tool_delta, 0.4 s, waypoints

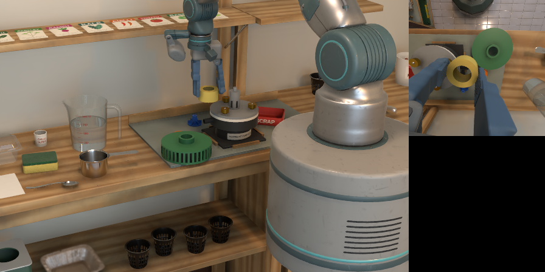R -4 683 1854, 0 100 1, -98 0 -18, 55. Base. Camera 867, 1 41 91, 100 -2 0

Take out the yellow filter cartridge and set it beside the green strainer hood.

R546570543499500500494 B500500500
